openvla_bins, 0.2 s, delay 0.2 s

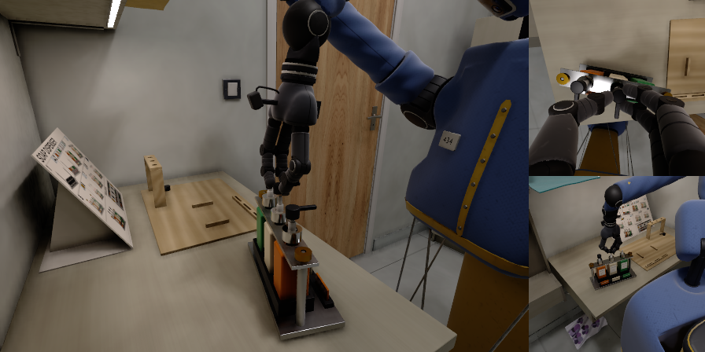R 33 11 529, -13 95 29, -36 -32 88, 11, tips 0 -17 175, 15 19 177, -15 15 176. Base. Camera 401, 0 -95 -31

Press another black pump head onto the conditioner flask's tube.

128 130 129 132 131 131 0 128 128 128 128 128 128 128 128 128 128 128 128
